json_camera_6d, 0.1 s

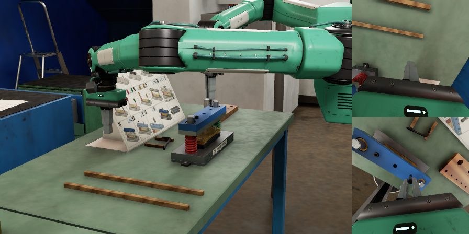R 115 -72 1547, 3 96 26, -33 -24 92, 11. L -200 36 1378, 2 97 26, -90 -9 43, 0. Base. Camera 513, -3 -96 -26
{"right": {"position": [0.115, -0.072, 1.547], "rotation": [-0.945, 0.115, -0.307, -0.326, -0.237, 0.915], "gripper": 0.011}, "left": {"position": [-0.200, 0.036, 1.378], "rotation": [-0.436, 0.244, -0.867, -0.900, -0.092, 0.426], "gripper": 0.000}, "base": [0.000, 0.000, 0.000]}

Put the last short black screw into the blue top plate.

{"right": {"position": [0.115, -0.068, 1.549], "rotation": [-0.945, 0.115, -0.307, -0.326, -0.237, 0.915], "gripper": 0.000}, "left": {"position": [-0.200, 0.036, 1.378], "rotation": [-0.436, 0.242, -0.867, -0.900, -0.092, 0.426], "gripper": 0.000}, "base": [0.000, 0.000, 0.000]}
